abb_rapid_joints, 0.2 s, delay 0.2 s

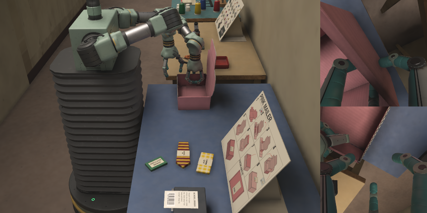R joints 108 -17 -115 94 -97 72 83, 367 163 111, 7 0 -100, -100 -3 -7, 82, tips 0 -49 147, 43 24 147, -43 24 147. L joints 82 35 -101 98 -126 90 130, 495 178 25, -1 0 -100, -3 100 0, 6, tips 0 19 132, 6 -3 133, -7 -3 133. Torso joints 344. Base. Camera 433 -1546 980, -7 84 -54, 100 6 -4
T_ROB_R: MoveAbsJ [107.6,-17.0,-115.0,93.6,-97.2,71.8,82.8], vmax, fine, tool0;
T_ROB_R: g_MoveTo 82.3;
T_ROB_R: Set_thumb [0.0,-49.1,147.1];
T_ROB_R: Set_index [42.7,24.1,147.1];
T_ROB_R: Set_middle [-42.8,24.4,146.8];
T_ROB_L: MoveAbsJ [81.9,35.4,-101.1,98.2,-125.8,90.5,129.6], vmax, fine, tool0;
T_ROB_L: g_MoveTo 5.9;
T_ROB_L: Set_thumb [0.0,18.9,132.1];
T_ROB_L: Set_index [5.6,-3.3,132.9];
T_ROB_L: Set_middle [-6.6,-3.3,133.3];
Set_torso [344.4];
Set_base [0.0,0.0,0.0];

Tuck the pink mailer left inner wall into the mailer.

T_ROB_R: MoveAbsJ [106.6,-18.3,-115.4,91.8,-97.5,71.6,82.9], vmax, fine, tool0;
T_ROB_R: g_MoveTo 81.9;
T_ROB_R: Set_thumb [0.0,-49.1,147.0];
T_ROB_R: Set_index [42.7,24.2,147.1];
T_ROB_R: Set_middle [-42.9,24.6,146.8];
T_ROB_L: MoveAbsJ [81.8,35.4,-101.1,98.1,-125.9,90.3,129.5], vmax, fine, tool0;
T_ROB_L: g_MoveTo 0.0;
T_ROB_L: Set_thumb [0.0,18.0,132.1];
T_ROB_L: Set_index [3.6,-2.4,131.9];
T_ROB_L: Set_middle [-3.7,-2.2,132.3];
Set_base [0.1,0.0,0.0];
